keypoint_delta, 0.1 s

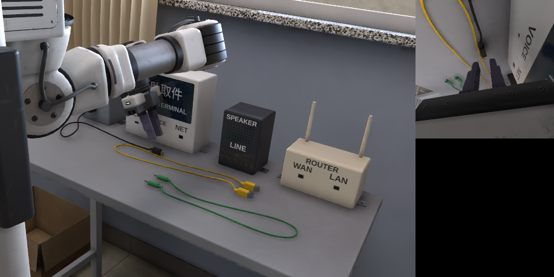R -102 469 1106, 40 90 -16, 51 -7 86, 21. Camera 531, 4 39 92, 100 -10 0

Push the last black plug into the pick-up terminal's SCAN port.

R501516500
